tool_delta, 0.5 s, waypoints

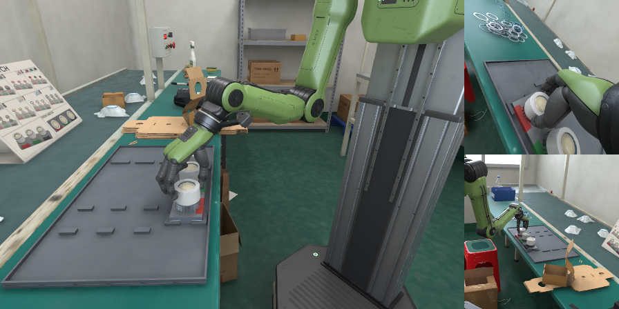R -95 322 507, -3 100 -3, -82 -4 -56, 51, tips 15 13 124, 24 79 125, 6 79 125, -10 43 56. Base. Camera 1150, 1 43 90, 100 -1 0

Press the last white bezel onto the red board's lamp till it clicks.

R500499503501500500518t500492500i500509500m500509500r500497506 B500500500
